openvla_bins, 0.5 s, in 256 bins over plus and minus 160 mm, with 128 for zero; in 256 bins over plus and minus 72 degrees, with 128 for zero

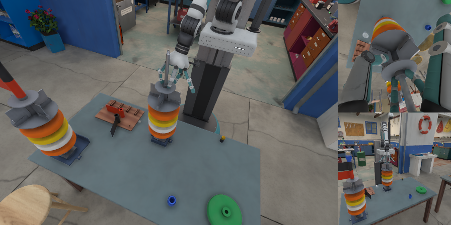R 3 -142 754, -33 80 50, -61 22 -76, 53, tips 0 -35 146, 113 -36 129, 20 28 146, -20 28 146, -111 -36 131. Base. Camera 913, 8 -67 -74

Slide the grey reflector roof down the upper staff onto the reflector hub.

128 126 126 128 128 128 117 128 122 128 128 128 128 136 138 129 120 138 129 128 128 128 128 128 128
